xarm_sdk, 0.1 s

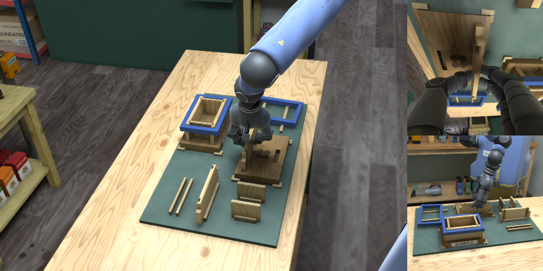R 665 88 92, 27 -24 -93, 79 60 8, 5, tips 0 -13 176, 15 14 177, -15 15 177. Base. Camera -163 812 993, 65 -44 -62, -60 -79 -7
arm.set_servo_cartesian([664.8, 87.7, 92.4, 175.1, 20.9, 125.4])
arm.set_gripper_position(31)
arm.move_thumb(0.0, -13.3, 175.8)
arm.move_index(15.2, 14.3, 177.4)
arm.move_middle(-15.2, 15.0, 177.5)
base.move(0.0, 0.0, 0.0)

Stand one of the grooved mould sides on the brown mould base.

arm.set_servo_cartesian([664.8, 88.0, 91.8, 175.2, 20.8, 125.4])
arm.set_gripper_position(0)
arm.move_thumb(0.0, -9.9, 174.3)
arm.move_index(15.2, 11.3, 176.4)
arm.move_middle(-15.2, 12.0, 176.5)
base.move(0.1, 0.0, 0.0)
